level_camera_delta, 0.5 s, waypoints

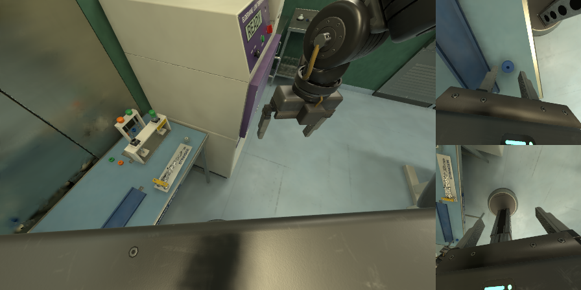R 168 287 229, 0 100 0, 100 0 6, 110. L -474 698 -195, 6 100 5, 58 0 -81, 45. Camera 1625, 0 83 55, 100 0 0

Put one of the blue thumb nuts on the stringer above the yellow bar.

R500500500500500500500 L502529503
